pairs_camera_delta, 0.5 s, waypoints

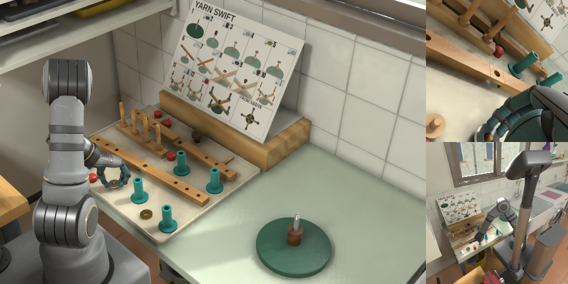R -267 109 1451, 0 79 61, 95 -18 24, 24, tips 12 20 104, 18 57 106, 3 56 105. Base. Camera 991, 0 -79 -61

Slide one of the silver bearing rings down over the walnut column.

position x=+51 y=-39 z=-18 grip=-15 thumb thumb_x=+1 thumb_y=+12 thumb_z=-3 index index_x=-1 index_y=-10 index_z=-2 middle middle_x=+1 middle_y=-3 middle_z=-1 | base forward=+0 left=+0 turn_left=+0.0
